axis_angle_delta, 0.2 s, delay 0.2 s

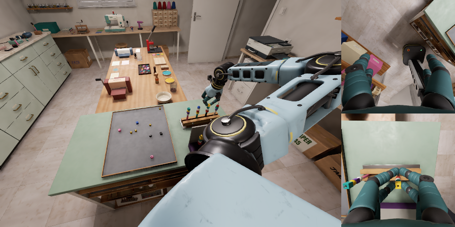R 240 -643 153, 19 -17 -97, -66 -75 0, 0, tips 19 -4 130, 19 9 131, -19 13 131, -19 -13 131. L 402 318 359, 0 0 -100, 0 -100 0, 112, tips 19 66 131, 19 -66 131, -19 -66 131, -19 66 131. Base. Head -54 46. Camera 98 -66 619, 40 -57 -72, -81 -58 0

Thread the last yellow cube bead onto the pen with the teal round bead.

right position: 0.0 0.0 -0.4; rotation: -0.73 -0.25 0.64 0.1; thumb: 0.0 0.3 -0.1; index: 0.0 -0.4 -0.2; middle: 0.0 -0.6 -0.3; ring: 0.0 0.6 -0.2
left position: 0.0 0.0 0.0
